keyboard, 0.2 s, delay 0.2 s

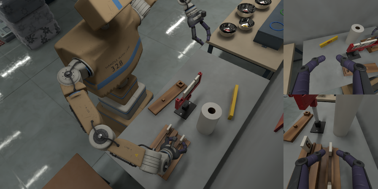R 91 948 335, 46 64 61, 80 1 -60, 28, tips 0 -22 146, 0 22 146. L 258 724 796, 43 71 -56, -79 0 -61, 28, tips 0 23 146, 0 -22 146. Base. Camera 1706, -8 83 55, 99 10 0

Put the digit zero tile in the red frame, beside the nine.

R> d5 f13 w8 x9 thumb 0 5 0 index 0 -4 0
